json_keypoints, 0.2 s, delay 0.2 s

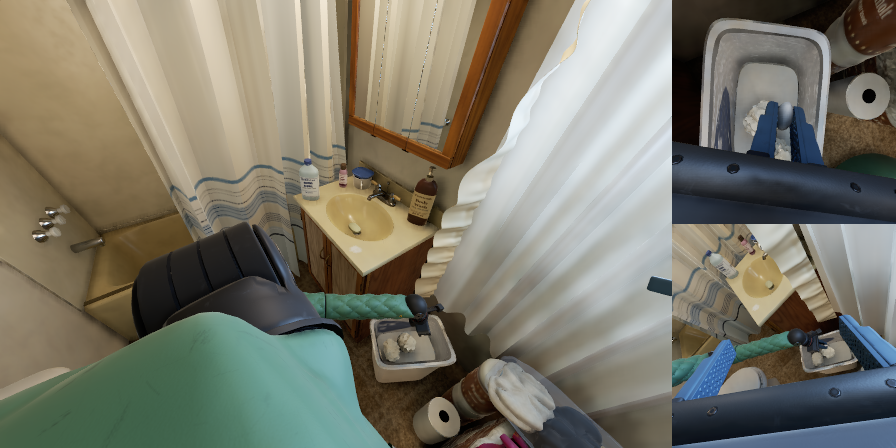R 613 -53 1211, 22 82 -53, 83 -44 -33, 110. L 647 213 519, 34 -26 -91, -60 -80 1, 14. Camera 101 70 1495, 41 63 -66, 84 -54 0
{"right": {"points": [586.5, -151.7, 1274.8, 559.1, -24.8, 1232.8, 667.6, -82.1, 1189.8]}, "left": {"points": [606.2, 244.2, 627.8, 636.3, 199.6, 519.2, 656.8, 227.3, 519.0]}}

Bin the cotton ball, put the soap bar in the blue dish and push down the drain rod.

{"right": {"points": [586.5, -151.8, 1274.5, 559.1, -24.9, 1232.6, 667.6, -82.2, 1189.6]}, "left": {"points": [611.4, 236.1, 552.6, 642.2, 192.1, 444.2, 661.7, 217.4, 444.2]}}
